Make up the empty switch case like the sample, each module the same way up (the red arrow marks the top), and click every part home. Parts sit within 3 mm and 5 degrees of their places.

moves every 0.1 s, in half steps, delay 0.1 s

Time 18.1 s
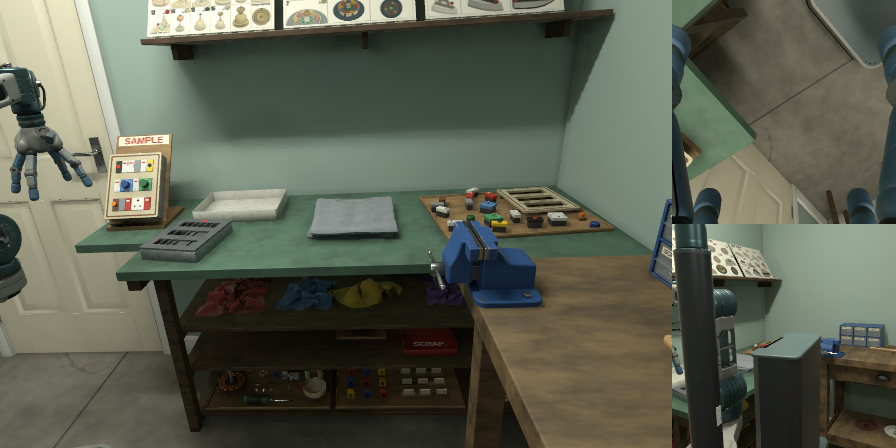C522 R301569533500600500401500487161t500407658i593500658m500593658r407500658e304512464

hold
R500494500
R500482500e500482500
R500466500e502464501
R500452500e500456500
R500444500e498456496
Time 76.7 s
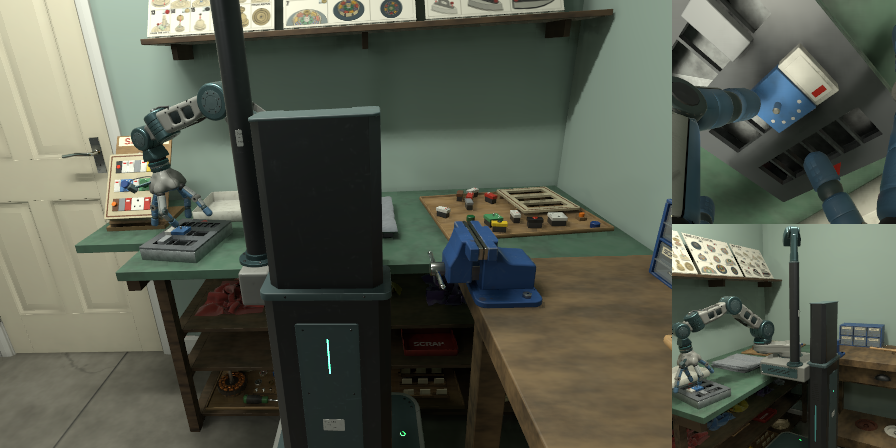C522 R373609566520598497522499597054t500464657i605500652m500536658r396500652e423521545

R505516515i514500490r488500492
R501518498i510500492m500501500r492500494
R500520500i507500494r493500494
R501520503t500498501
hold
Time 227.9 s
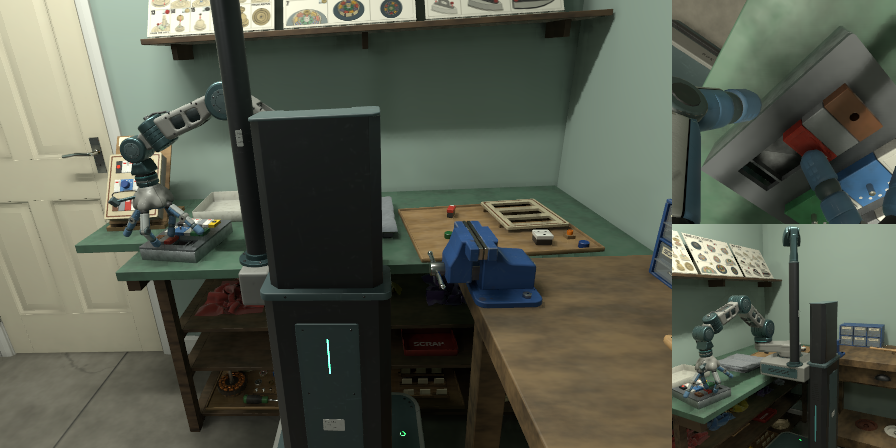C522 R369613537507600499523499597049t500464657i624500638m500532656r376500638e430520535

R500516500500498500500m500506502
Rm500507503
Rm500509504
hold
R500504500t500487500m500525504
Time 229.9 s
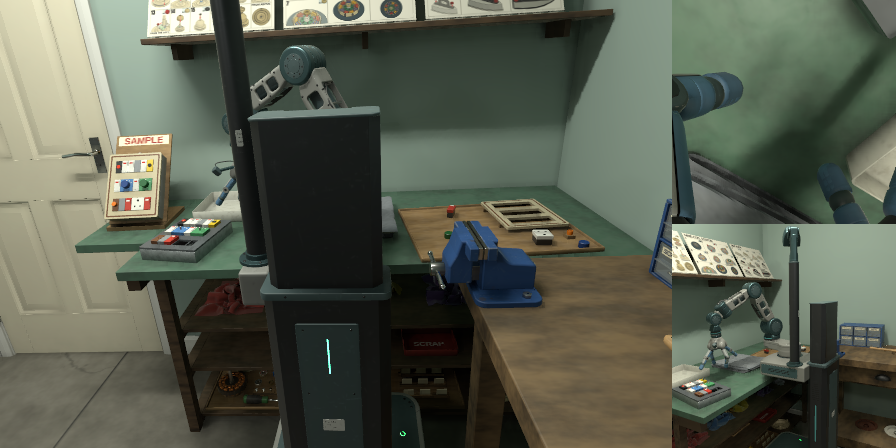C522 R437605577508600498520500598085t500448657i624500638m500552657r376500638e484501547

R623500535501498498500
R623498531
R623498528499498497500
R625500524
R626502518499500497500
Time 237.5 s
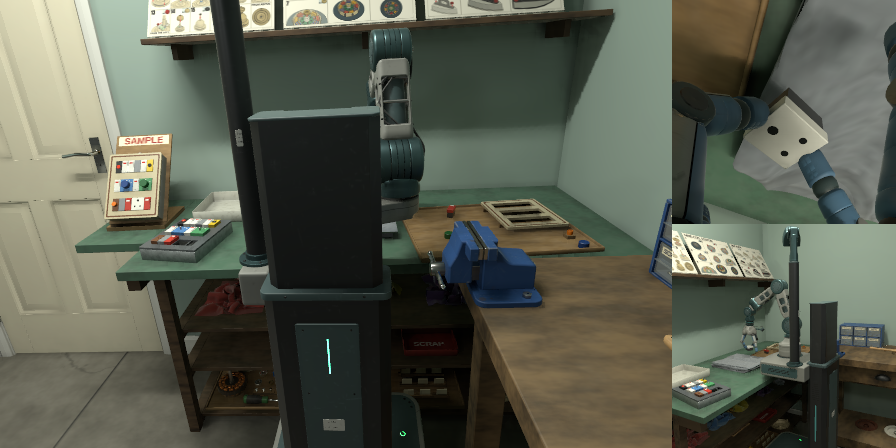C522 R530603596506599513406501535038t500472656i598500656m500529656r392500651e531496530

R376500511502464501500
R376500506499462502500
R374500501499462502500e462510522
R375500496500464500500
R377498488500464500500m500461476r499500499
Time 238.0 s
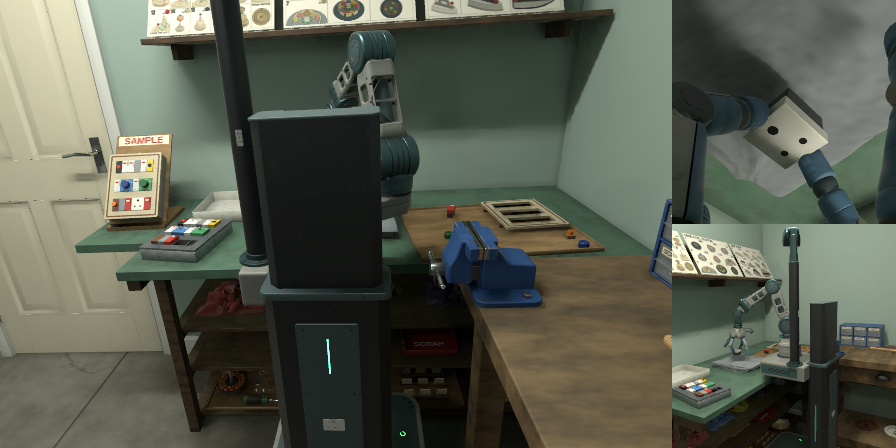C522 R496603598501599514400501501038t500472656i598500656m500529656r392500651e519497536

R374500486499464502500
R375500480499464502500
R379500473500464500500r503500502
R379500469502462501500r505500503
R381500465499462502500
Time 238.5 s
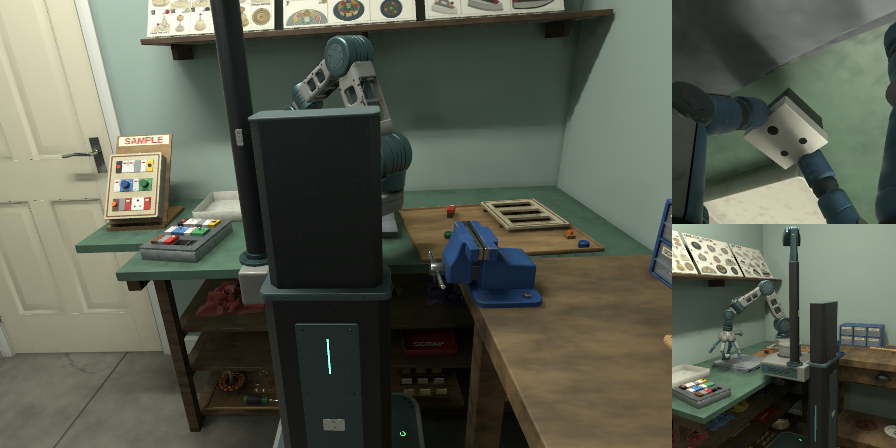C522 R465602593497599513405501470038t500472656i598500656m500529656r392500650e508498540

R382498461499464502500
R385500456500464500500
R386500449500464500500r502500501
R388500446499464502500
R389500440501464503500
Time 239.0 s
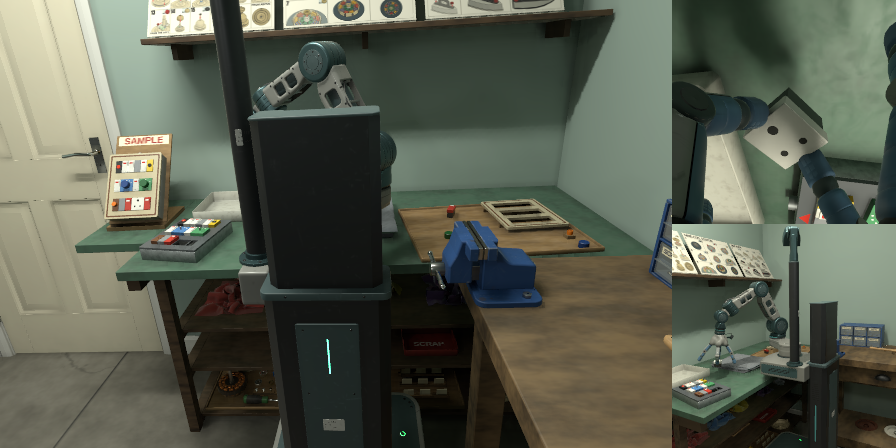C522 R433603581493599511420501439038t500472656i598500656m500529656r396500653e491501543

R392500435501464503500r502500501e437520493
R396498428500462500500
R402500426500462500500
R401500424499464502500
R405500421499464502500r502500501
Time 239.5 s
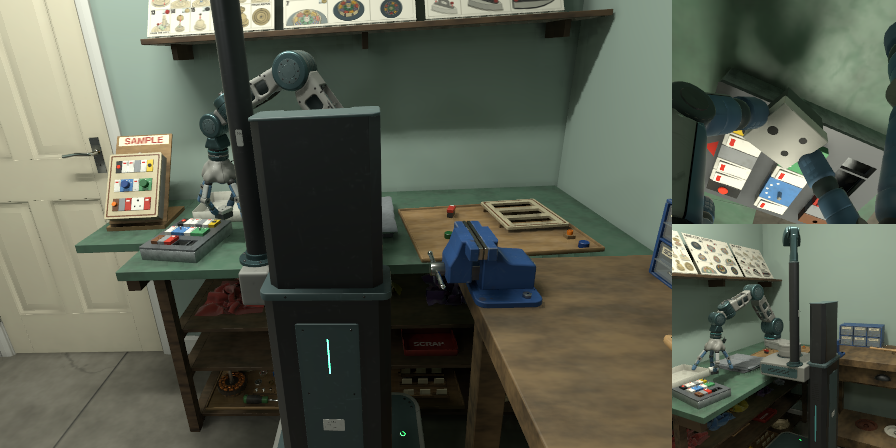C522 R404603563490599508446501416038t500472656i598500656m500529656r398500654e473505541

R408500423499464502500
R414502429499468502500
R438516448499476502500
R465530468502484501500
R486524487501492503500
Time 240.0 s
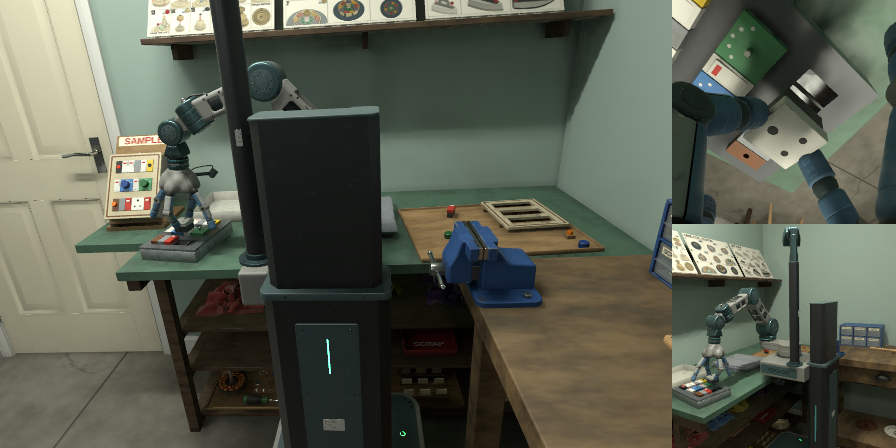C522 R380605543488599503475500403038t500472656i598500656m500529656r400500655e453511536

R495512497499498502500
hold
R502500501
hold
hold
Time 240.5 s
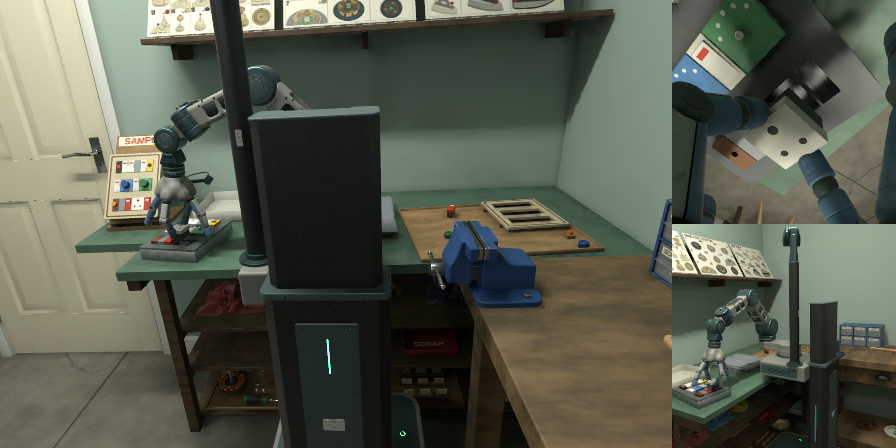C522 R379608542487599503477500403038t500472656i598500656m500529656r400500655e452512536

R499508502499500502500
R499516502497500501500
R501518503497500501500
R500518500
R500516500
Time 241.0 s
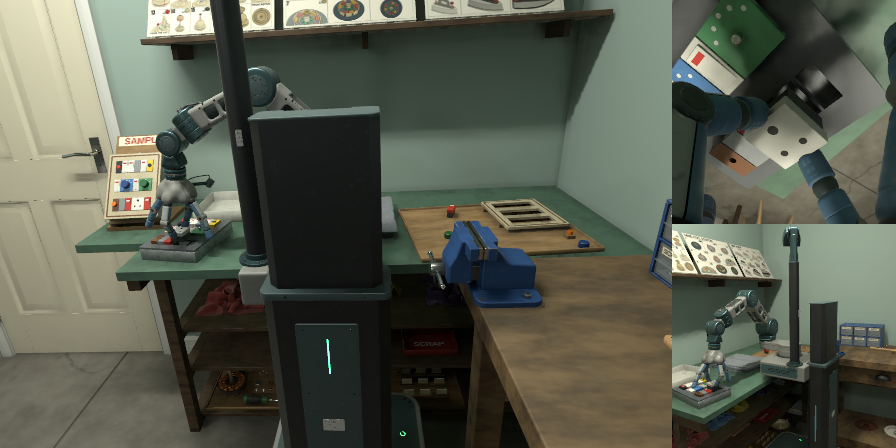C522 R379610542486599502477499403038t500472656i598500656m500529656r400500655e452513537

R500516500
R500520500
R500524500t500523489m500461475r501500500
R500518500
hold
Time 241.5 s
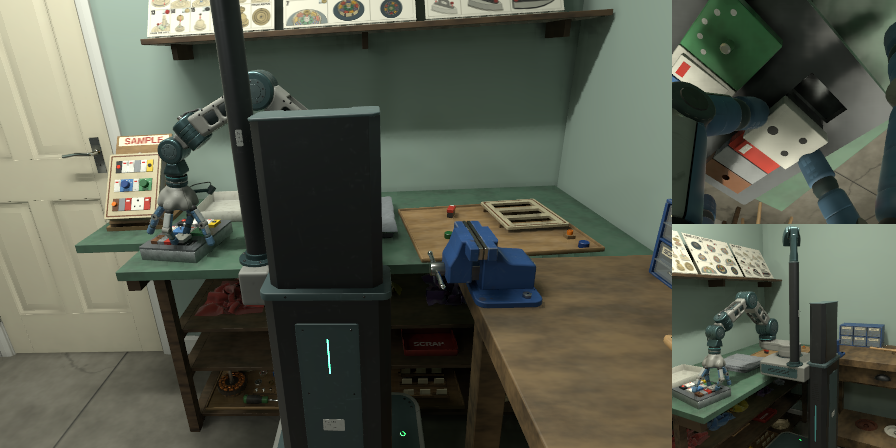C522 R379616542486599502477498403038t500472656i598500656m500529656r401500655e450515537

Rr502500501
hold
Rt500518492m500469483r501500500
Rt500506498m500489496r499500500
Rt500499500m500501500
Rt500497500m500503500
Rt500496500m500503500
hold
Rm500502500
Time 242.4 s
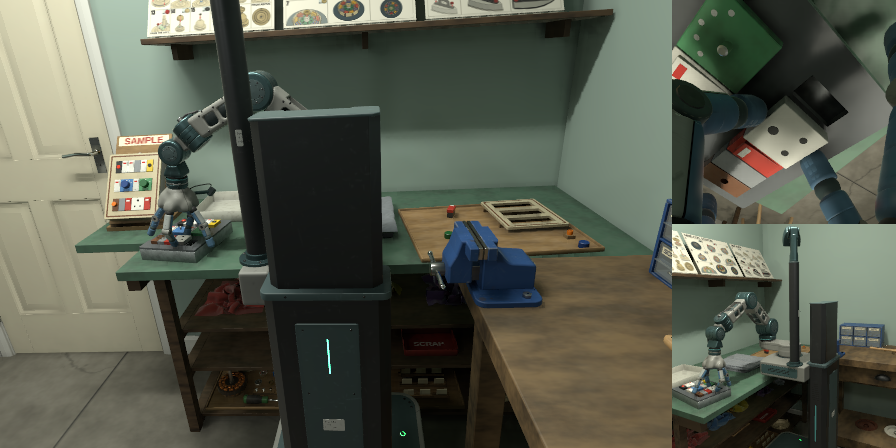C522 R379616542486599502477498403044t500469656i598500656m500532657r401500656e450515537

Rm500502500
R500498500t500498501m500502500
R501482498t500497501m500502500e508502498
R499468490m500501500e515494495
R495474469i513500493r489500493
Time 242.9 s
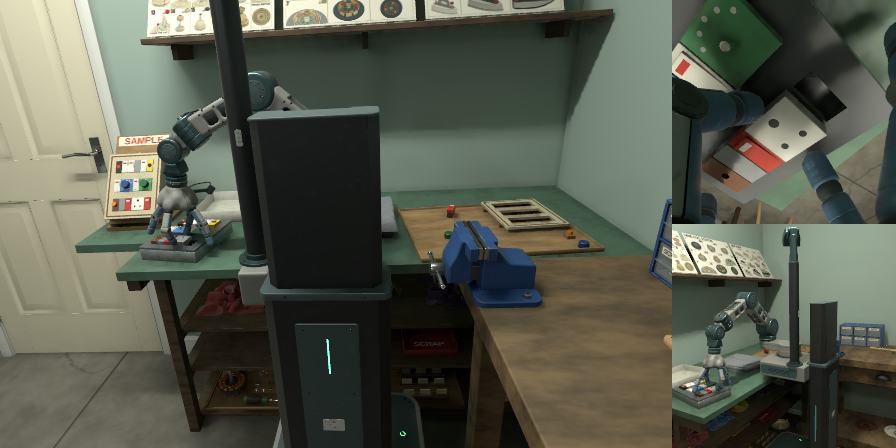C522 R379614542486599502477499403049t500467656i598500656m500534656r401500656e451516537

R489492452t500498501i518500489m500501501r483500489
R491508464i518500488r482500488
R498514487i514500489m500501501r486500490
R500518500t500499500i510500492m500501500r490500492
R500520500
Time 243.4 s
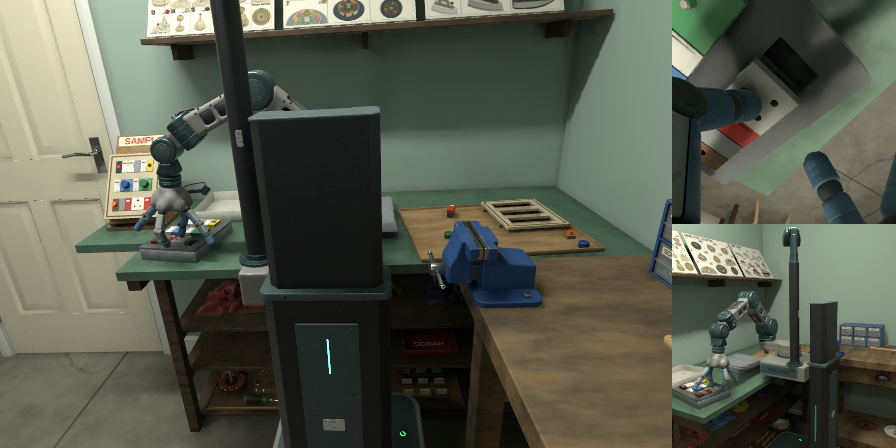C522 R377613535486599502477499403052t500465657i620500642m500536657r380500642e450515533

R501520498t500498501
R501518498t500497502i501500499
Rt500496502
Rt500496503
R501514498t500488503m500507500
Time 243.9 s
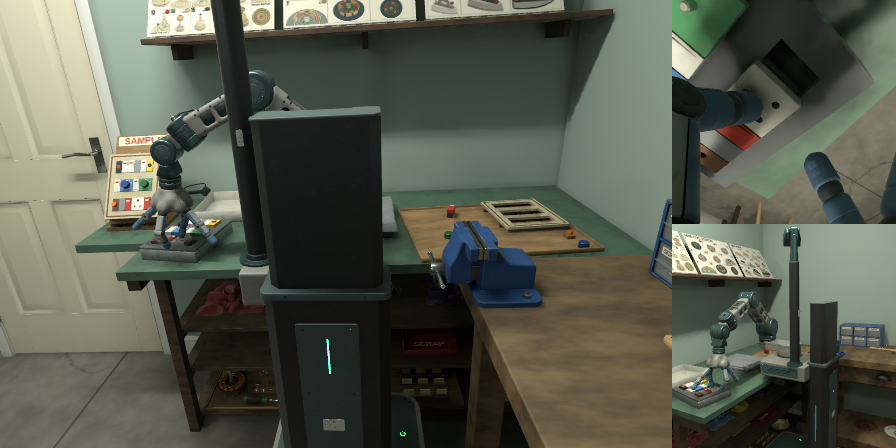C522 R377614535486599503477500403052t500466656i623500639m500536657r377500639e449515533

R501498498t500476502m500516500r499500499
R504480505496502500500t500474501i501500499
R525458524496514500500t500478500
R552446538497528498500t500499499
R577464554498542496500t500507500
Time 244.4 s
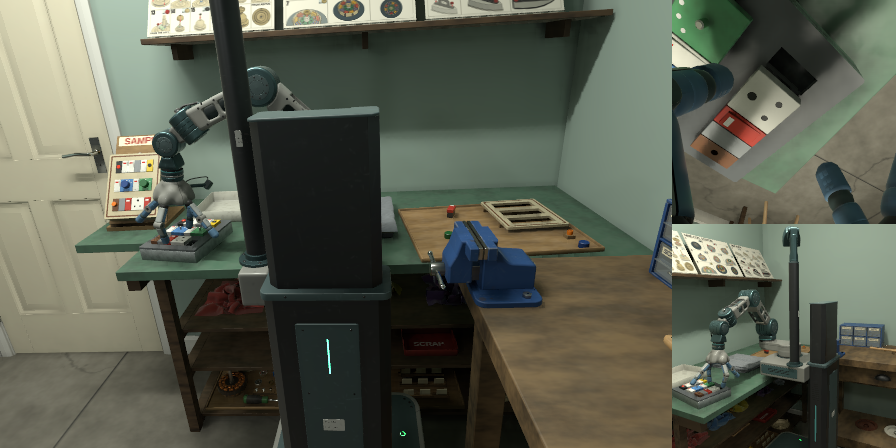C522 R381608537487599503470499405094t500438658i624500638m500551657r376500638e453513534

R594488569498550496500t500509500
R603498574498552496500
R605500573498552496500
R605500571496552495500
R607500567496552495500
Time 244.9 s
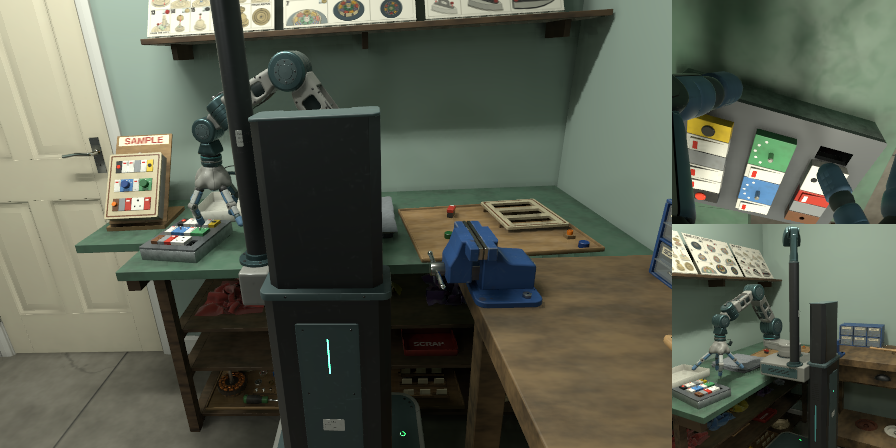C522 R407605556492599505430498429086t500448658i624500638m500552657r376500638e472505539

R609500564496552495500
R612500558498552496500
R614500555498552496500
R618500553495552497500
R617500550495552497500e568496495
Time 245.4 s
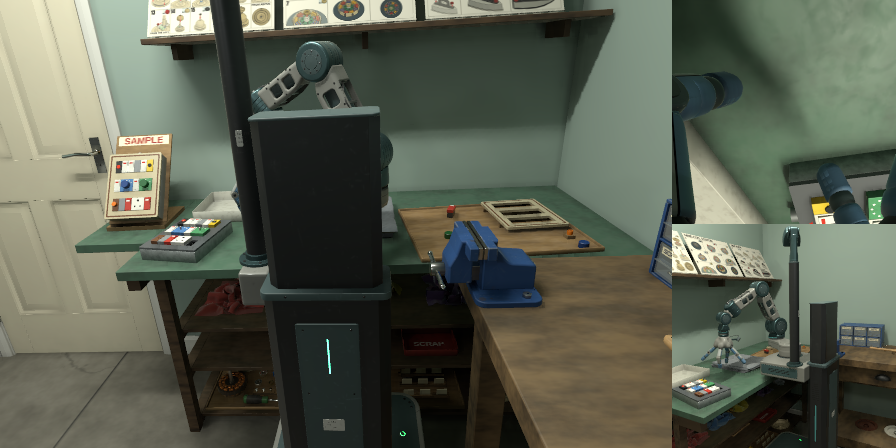C522 R438605573497600505404498471086t500448658i624500638m500552657r376500638e491500541

R619500546495552497500
R619500542497552498500
R619500542496552500500
R621500538496552500500
R624500533496552500500
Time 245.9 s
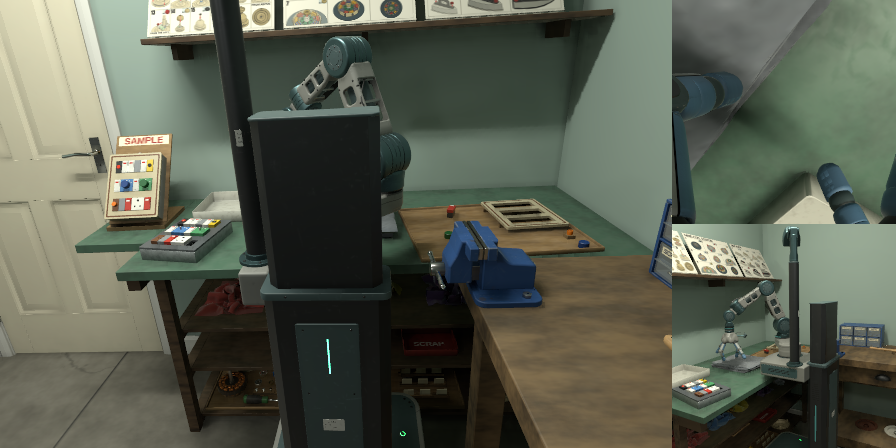C522 R470605585499600501402498521086t500448658i624500638m500552657r376500638e509499540

R623500531496552500500
R622500530497552501500
R624500526496552502500
R626500523496552502500
R626500518496552502500
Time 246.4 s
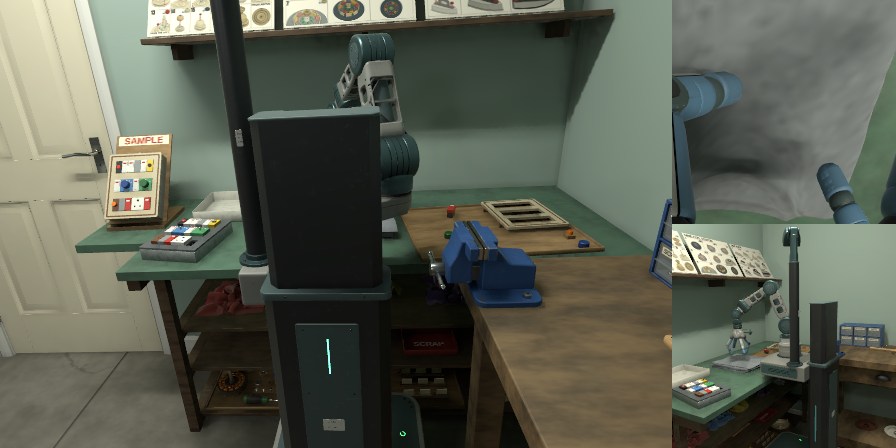C522 R507605593496600498427499569086t500448658i624500638m500552657r376500638e526498538

R626500514497552501500
R627500509497552501500e552512494
R626500507498552503500
R629500501498552503500
R627502498498552503500
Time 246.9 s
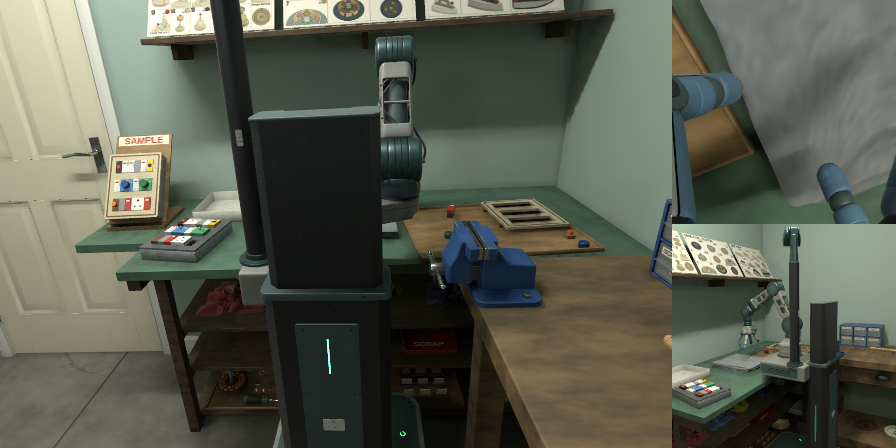C522 R542605596492600498469500595086t500448658i624500638m500552657r376500638e540501537

R626502490501552503500
R626500486501552503500
R627498484501552503500
R624502482501552503500
R618512481501550503500
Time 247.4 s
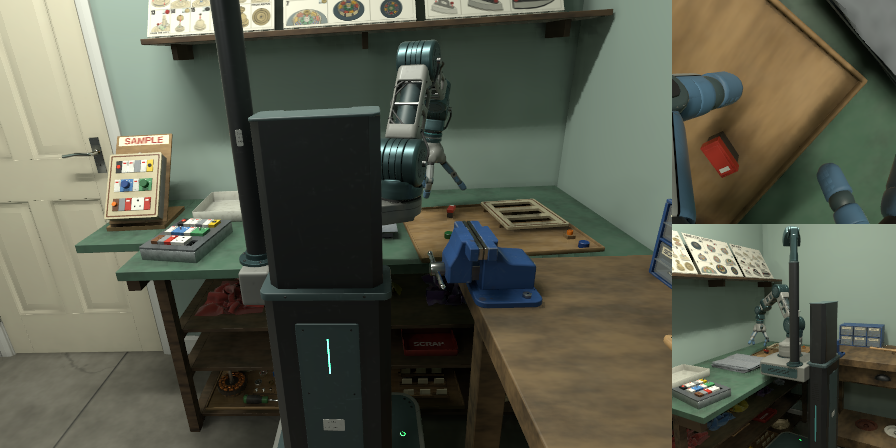C522 R573605593488599502513500599086t500448658i624500638m500552657r376500638e553504536

R605524483501546503500
R566540490502532501500e543530502
R527550497502516501500
R504536500
R499516502
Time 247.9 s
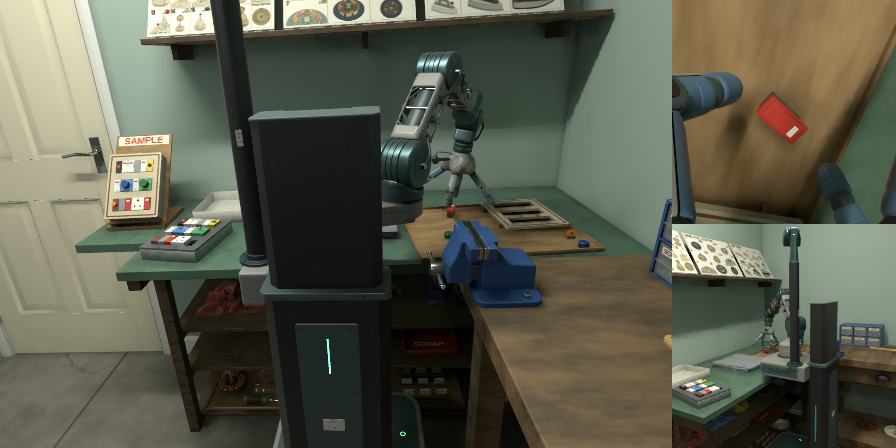C522 R592614590486599506542501591086t500448658i624500638m500552657r376500638e565511536

R497504501
hold
hold
R499518502499502497500t500512500m500488500
R501534503
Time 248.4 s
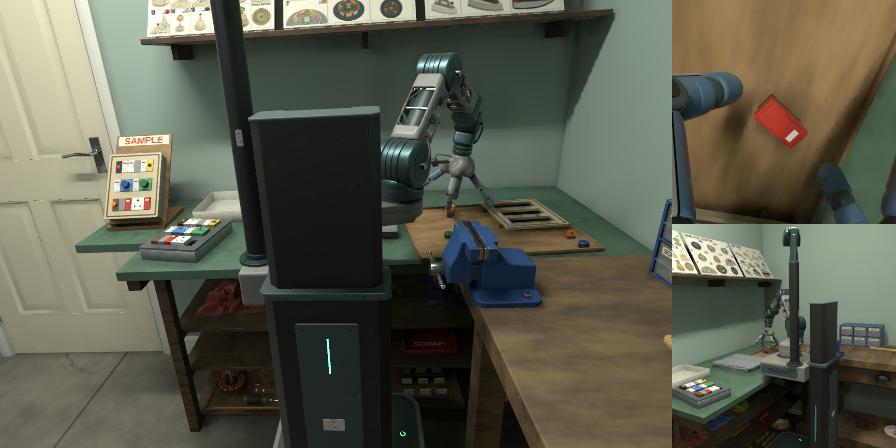C522 R592615590487599506542500591085t500448658i624500638m500552657r376500638e566511537

R501532503t500512500m500488500
R502518501500502500500t500513500m500488500
Rt500513500m500488500
R498502499t500506500m500489500
Rt500504500m500495500
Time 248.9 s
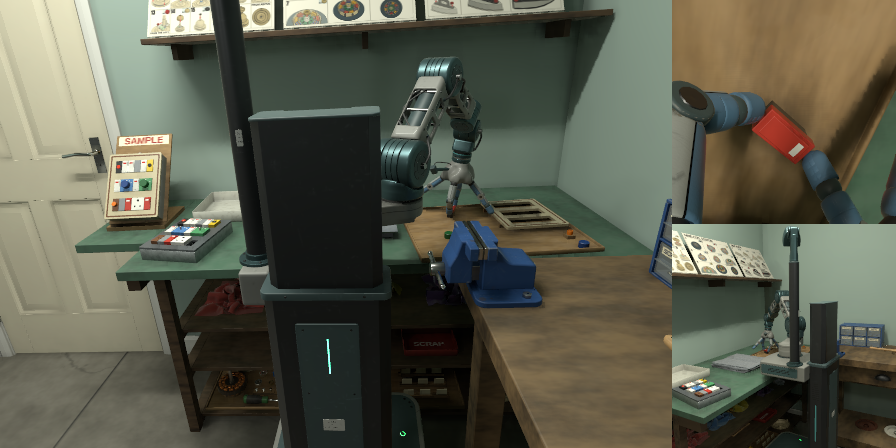C522 R592621590488599506544500590043t500470658i624500638m500532658r376500638e567514539

Rt500505498m500495498
Rt500514494i497500503m500483492r505500504
Rt500520490i493500506m500472486r507500506
R502498501t500519491i493500506
R500488500t500520491i493500505m500469484r507500505
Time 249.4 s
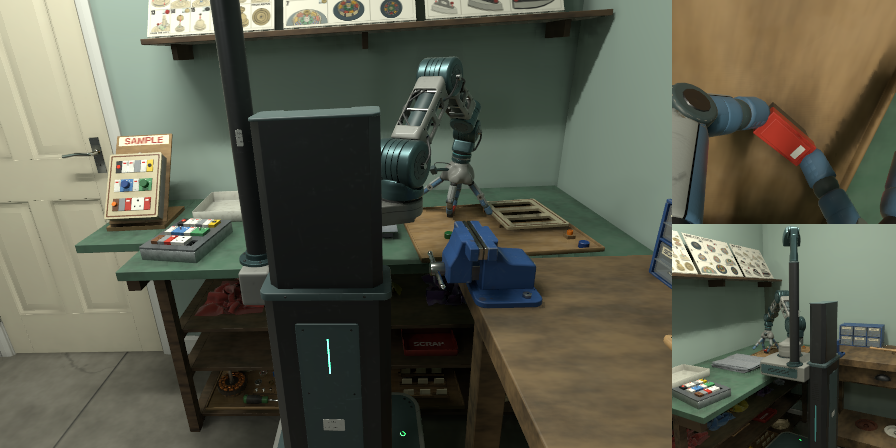C522 R592621590488599506544500590039t500473656i620500642m500531657r381500642e567514539

R500474500t500521490i493500505m500466482r507500505
R500458500i493500505m500466481r507500505
R495446501i493500505r507500505
R471432506500498500500i493500505r507500505
R440428511i493500504r507500504
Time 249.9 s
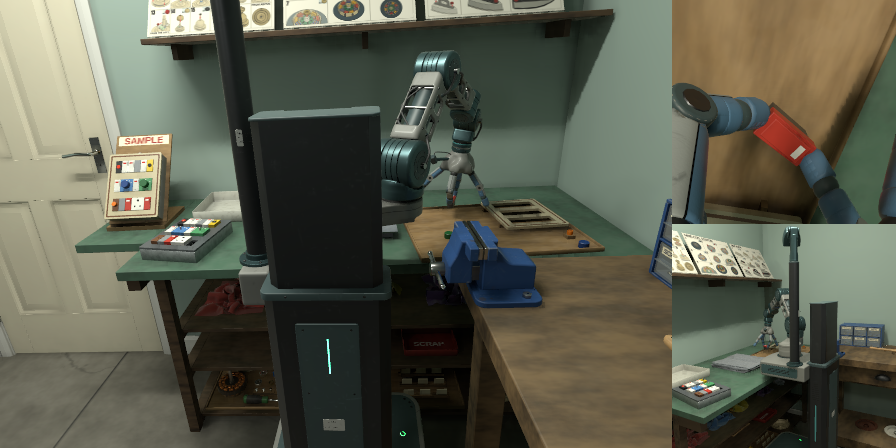C522 R590609591488599506543500590039t500473656i608500650m500530657r392500650e562508535

R407452520500498500500i494500504m500466481r507500504
R384484525499496502500i495500503r508500504
R374500526499496502500e449484505
R373500523500496500500
R374498517500496500500
